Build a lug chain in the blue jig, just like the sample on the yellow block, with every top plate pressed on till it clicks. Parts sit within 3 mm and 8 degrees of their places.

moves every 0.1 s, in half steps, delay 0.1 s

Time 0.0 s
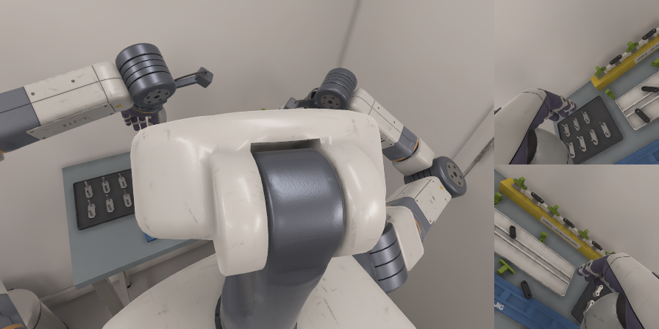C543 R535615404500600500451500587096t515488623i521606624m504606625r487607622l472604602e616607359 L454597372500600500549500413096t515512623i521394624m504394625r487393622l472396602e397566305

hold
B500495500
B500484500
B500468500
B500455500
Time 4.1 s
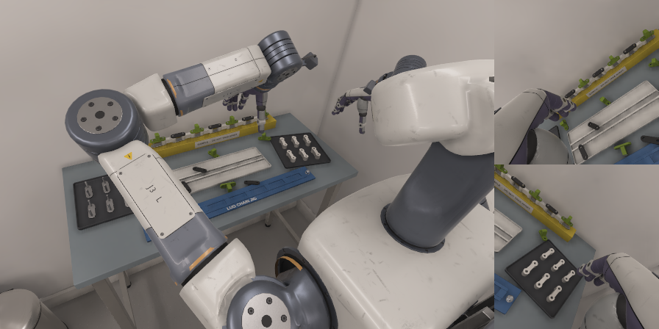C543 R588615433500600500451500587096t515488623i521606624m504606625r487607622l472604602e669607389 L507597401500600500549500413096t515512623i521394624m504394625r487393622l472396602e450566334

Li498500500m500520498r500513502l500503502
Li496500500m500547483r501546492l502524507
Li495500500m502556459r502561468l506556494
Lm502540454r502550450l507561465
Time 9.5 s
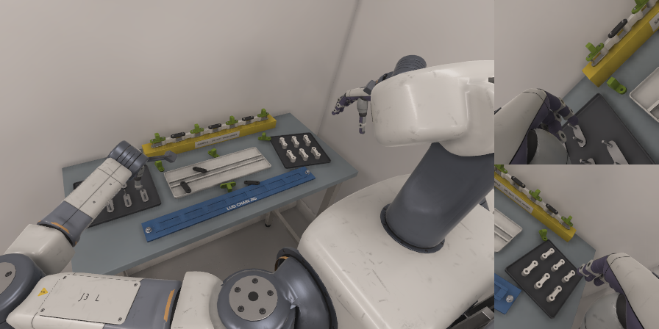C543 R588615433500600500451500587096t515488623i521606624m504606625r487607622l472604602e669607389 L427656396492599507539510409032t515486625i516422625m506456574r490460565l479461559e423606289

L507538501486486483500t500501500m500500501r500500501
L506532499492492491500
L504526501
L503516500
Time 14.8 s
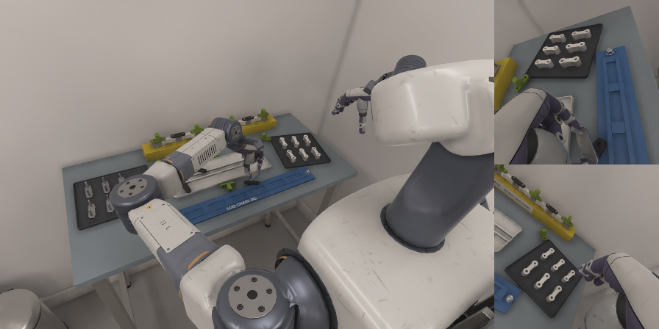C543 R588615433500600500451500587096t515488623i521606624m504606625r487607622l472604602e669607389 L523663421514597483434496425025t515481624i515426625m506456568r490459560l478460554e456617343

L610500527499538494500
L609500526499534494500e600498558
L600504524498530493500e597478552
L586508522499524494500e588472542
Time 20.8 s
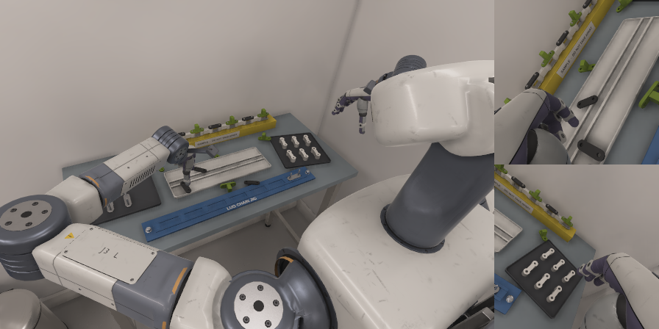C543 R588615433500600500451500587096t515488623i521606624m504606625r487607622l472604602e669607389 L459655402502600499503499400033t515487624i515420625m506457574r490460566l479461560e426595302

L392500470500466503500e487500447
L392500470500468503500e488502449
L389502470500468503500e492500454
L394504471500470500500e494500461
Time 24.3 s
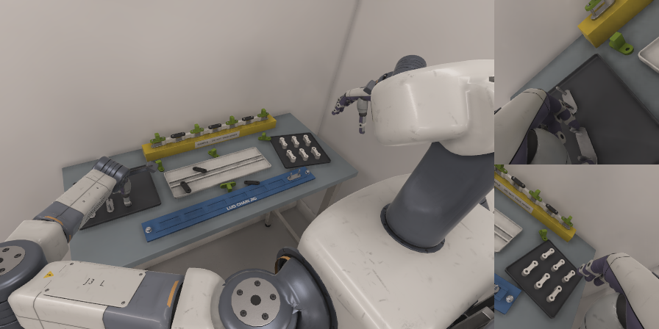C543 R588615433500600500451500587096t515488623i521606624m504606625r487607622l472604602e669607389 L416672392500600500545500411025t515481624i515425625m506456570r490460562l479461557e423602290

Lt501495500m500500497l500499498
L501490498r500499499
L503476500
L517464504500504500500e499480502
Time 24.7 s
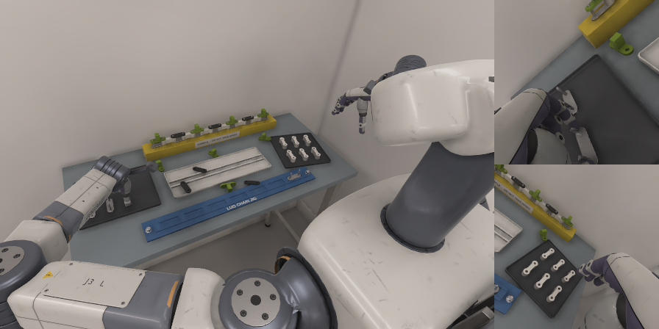C543 R588615433500600500451500587096t515488623i521606624m504606625r487607622l472604602e669607389 L416670392500600500545500411025t515481625i515426625m506456568r490459561l479460555e423601289

L544460510500512497500
L572468516498522496500
L596480523497530495500
L609492526498536493500
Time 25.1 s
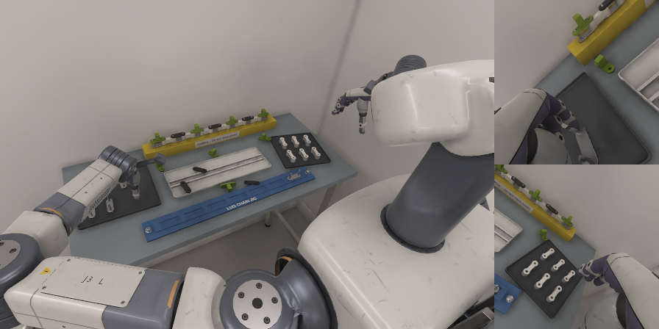C543 R588615433500600500451500587096t515488623i521606624m504606625r487607622l472604602e669607389 L429664395502600499532498405025t515481625i515426625m506456568r490459560l479460555e423599292

L615498528498540490500t499495499r499499499l500500499e506498536
Re501496498 L616500527498542490500e508498546
L615498528496542492500e511498549
L617500528498546490500
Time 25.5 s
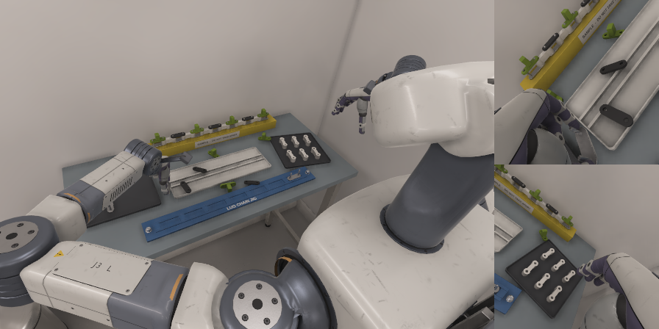C543 R588615433500600500451500587096t515488623i521606624m504606625r487607622l472604602e669607389 L453663400507600496503495400025t514481624i515426625m506456568r490458560l478460554e425599301

L616500527498546490500
L616500527498548490500
L613500527498548490500
L616500527498548490500e535516571
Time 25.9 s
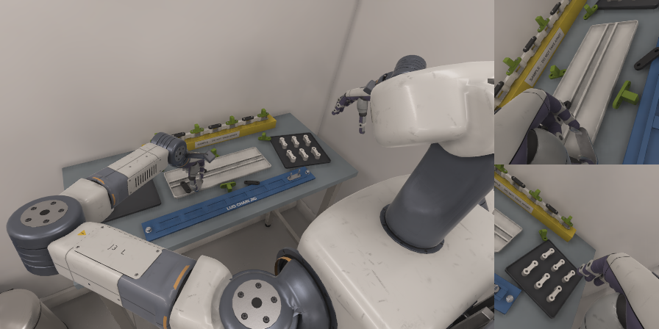C543 R588615433500600500451500587096t515488623i521606624m504606625r487607622l472604602e669608389 L477663406511599490469494405025t514481624i515426625m506456568r490458560l478460554e430602314

L615498528498546490500e542514577
L617500528498546490500e548518577
L617502528498546490500
L616498529498544490500
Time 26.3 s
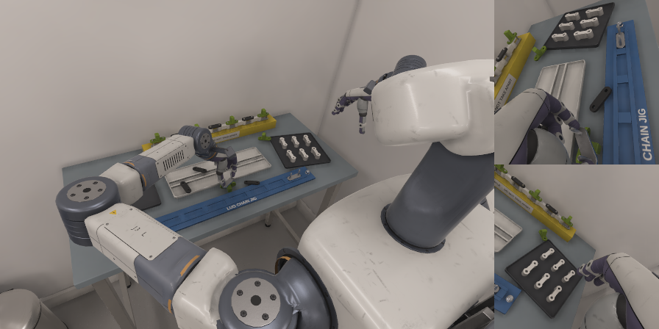C543 R588615433500600500451500587096t515488623i521606624m504606625r487607622l472604602e669607389 L501663411514598484440496420025t514481624i515426625m506456568r490458560l478460554e440606329

L615500528496542492500
L614500525499540492500e577520573
L613500524499536492500
L599504522499530494500
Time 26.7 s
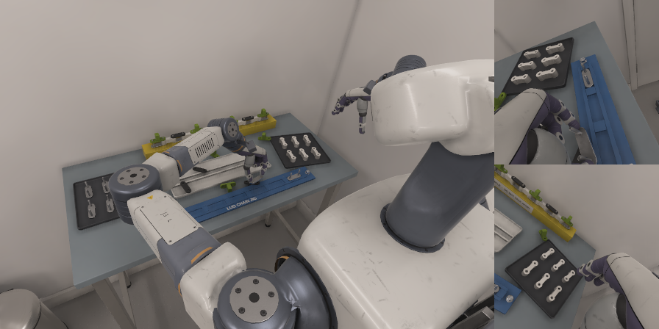C543 R588615433500600500451500587096t515488623i521606624m504606625r487607622l472604602e669607389 L525663416514597479419499441025t514481624i515426625m506456568r490458560l478460554e456610345

L581512518498524496500
L559520513500516497500
L535526508501508498500
L515522504
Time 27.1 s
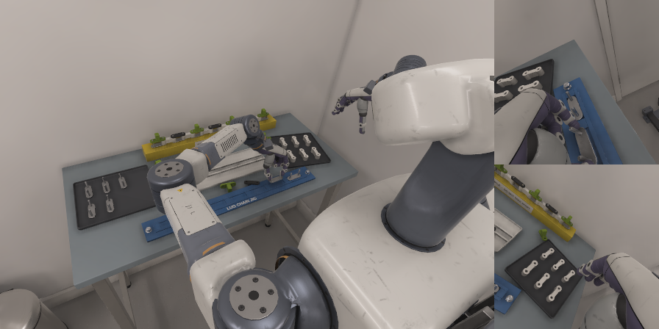C543 R588615434500600500451500587096t515488623i521606624m504606625r487607622l472604602e669607389 L538667419513596476412500452025t514481624i515426625m506456568r490458560l478460554e468615352

hold
L500502500
hold
hold
L500506500496500499500
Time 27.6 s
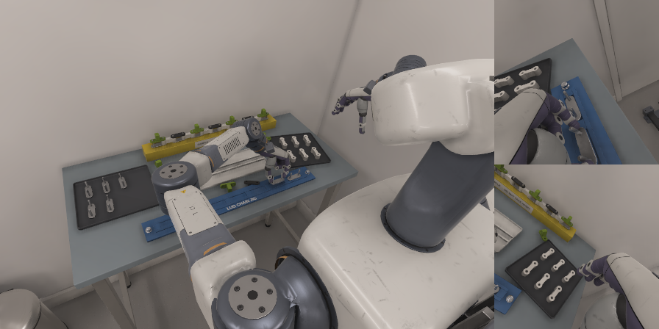C543 R588615433500600500451500587096t515488623i521606624m504606625r487607622l472604602e669607389 L538668419513596477413500452025t514481624i515426625m506456568r490458560l478460554e468616352

L498510499491500498500
L499510502
L497504503
L497502503
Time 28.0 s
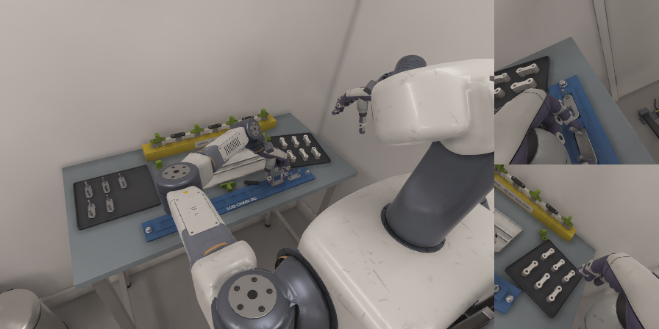C543 R588615433500600500451500587096t515488623i521606624m504606625r487607622l472604602e669607389 L538670419514595473412499452025t514481624i515426625m506456568r490458560l478460554e470617352

L499500502504498501500
L500502500509498505500e487488497
L501502496514500509500
L504502493519500511500
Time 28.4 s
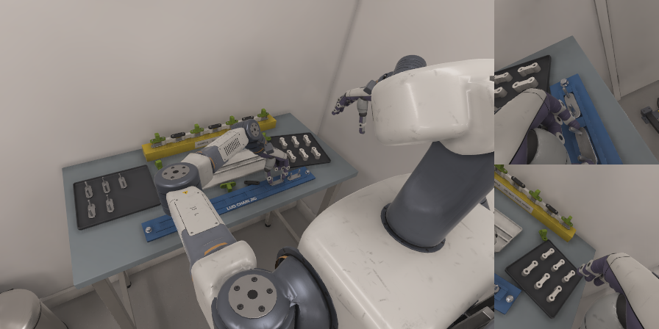C543 R588615433500600500451500587096t515488623i521606624m504606625r487607622l472604602e669607389 L538670420512597477413499451025t514481624i515426625m506456568r490458560l478460554e468615352

L505502491524500512500
L505504491524500512500
L504504493518500510500
L501502496510500506500
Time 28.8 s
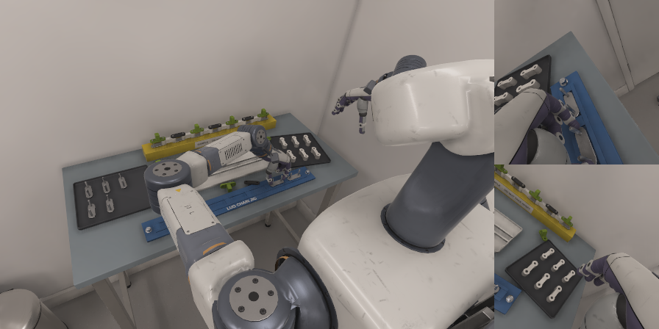C543 R588615433500600500451500587096t515488623i521606624m504606625r487607622l472604602e669607389 L539671419504600492413500451025t514481624i515426625m506456568r490458560l478460554e463612350

hold
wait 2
Lt501497500i501503500
Lt500501500i500501500
Lt500502500i500498500
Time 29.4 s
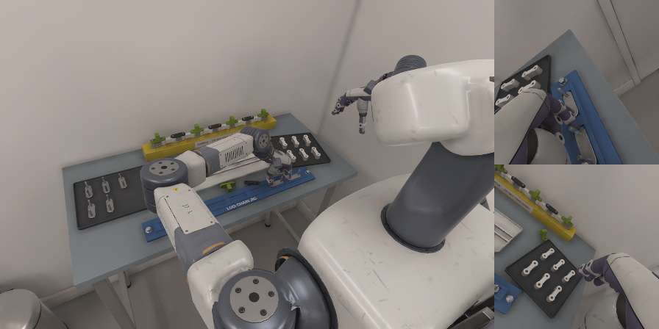C543 R588615433500600500451500587096t515488623i521606624m504606625r487607622l472604602e669607389 L539671418502600495413500451027t514483624i515425625m506456568r490458560l478460554e463612349

Lt500504500i500496500
Lt500504500i500496500
Lm500500501r500500501l500500501
Li500498500m500500504r500501503l500500502
Lt501501500m500500505r500502503
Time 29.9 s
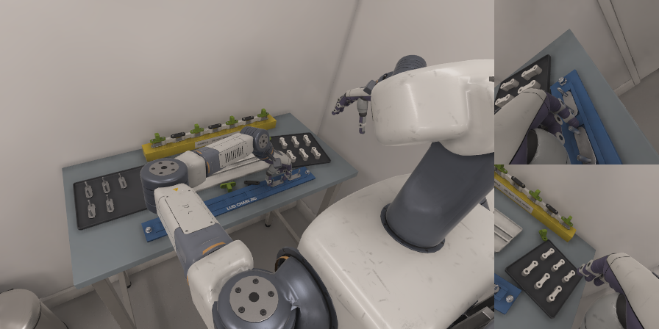C543 R588615433500600500451500587096t515488623i521606624m504606625r487607622l472604602e669607389 L539671418502600495413500451033t514486624i515421625m506457569r490459561l478460555e463612349

L500492500m500500505r500502503l500500502
L500476500r500501503
L494456501500498500500l500500502
L487440500500492500500m500500501e481458495
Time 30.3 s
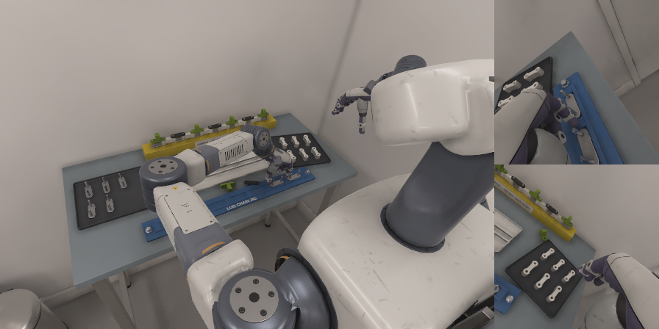C543 R588615433500600500451500587096t515488623i521606624m504606625r487607622l472604602e669607389 L538667418502600495413499451033t515487624i515420625m506457574r490461564l478460557e462610349

L464434499500484500500r500499501
L434442495500476500500r500499501l501500501
L407462493500470500500
L394482492502466501500e434474445
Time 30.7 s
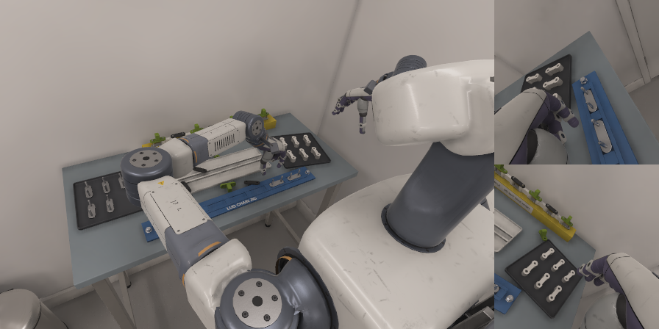C543 R588615433500600500451500587096t515488623i521606624m504606625r487607622l472604602e669607389 L526656418503600496422500438033t515487624i515420625m506457574r490460566l478460559e453601344

L389494493499464502500l500501501e440480444
L389500493499464502500e447484445
L386500493499462502500e449486442
L387500492500462503500e454486440
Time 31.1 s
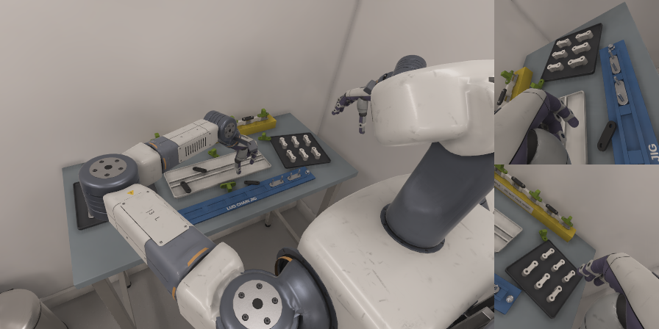C543 R588615433500600500451500587096t515488623i521606624m504606625r487607622l472604602e669607389 L503655416503600497441499419033t515487624i515420625m506457574r490460566l478461559e441597332

L387502492500460503500l501500500e458488441
L386500493500458503500e464490446
L387500492499458502500e468490447
L390502491500458503500e473490451
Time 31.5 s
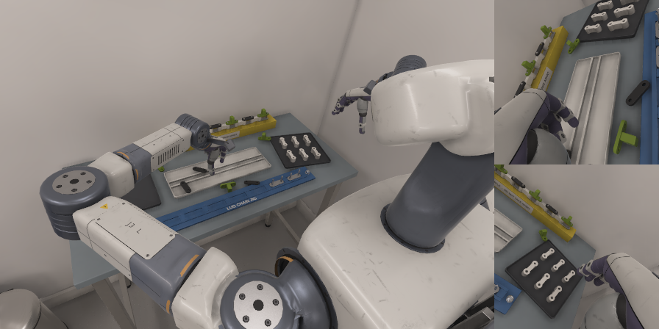C543 R588615433500600500451500587096t515488623i521606624m504606625r487607622l472604602e669607389 L480655414503600497467498406033t515487624i515420625m506457574r490460566l479461559e433595320

L389502493502458501500e478490458
L387500492502458501500
L387500492500458503500
L387500492500458503500
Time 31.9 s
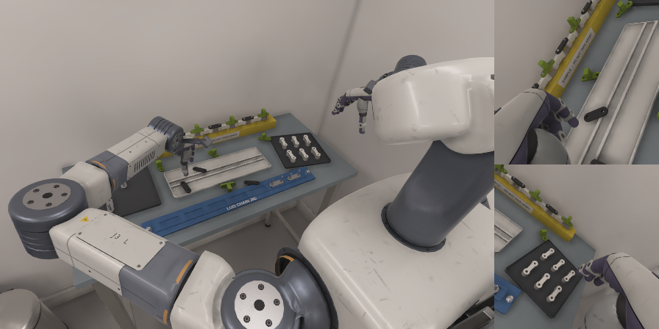C543 R588615433500600500451500587096t515488623i521606624m504606625r487607622l472604602e669606389 L457655413502600499496499400033t515487624i515420625m506457574r490460566l479461559e429594311

L386500493500460503500
L387500492500462503500e493496481
L390500491499462502500e494496485
L389500493500462503500e496498489
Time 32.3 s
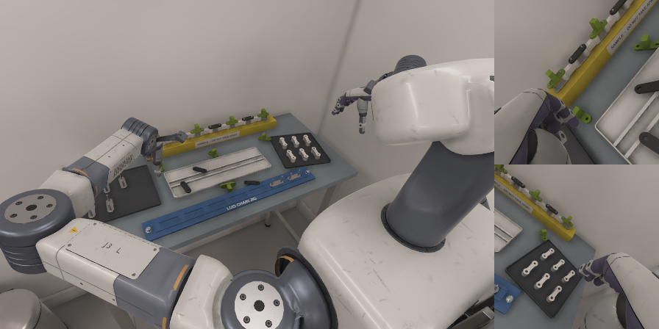C543 R588615433500600500451500587096t515488623i521606624m504606625r487607622l472604602e669607389 L431655411502600499528499404033t515487624i515420625m506457574r490460566l479461559e427594307

L391504493500466503500e498502493
L396508494500470503500e500504497
L411518494502474501500e501508506
L436530496502480501500
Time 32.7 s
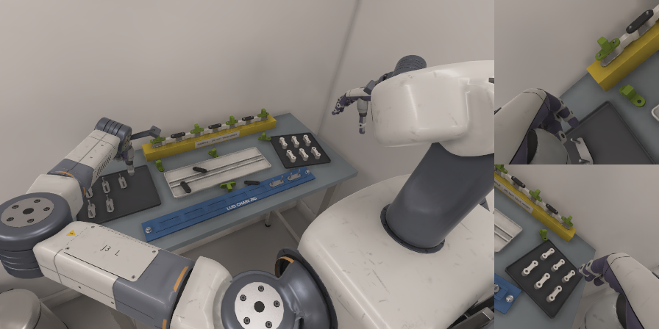C543 R588615433500600500451500587096t515488623i521606624m504606625r487607622l472604602e669607389 L412657410501600500545499411033t515487624i515420625m506457574r490460566l479461559e427595306

L460538498499486502500
L480538499499492502500
L494528501
hold
